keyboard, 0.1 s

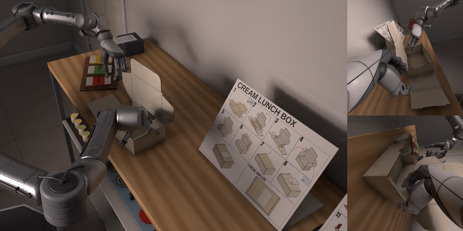R -77 838 1030, 56 75 35, -52 0 85, 44, tips 14 20 134, 25 79 135, 7 81 135, -11 81 131. L -251 775 1289, -8 94 -33, -79 14 60, 43, tips 14 -21 134, 25 -80 135, 7 -81 136, -11 -81 131. Base. Camera 920, 0 60 80, 100 0 0

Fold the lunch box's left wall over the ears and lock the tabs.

R> a3 r6 w1 k1 e1 j3 L> x1
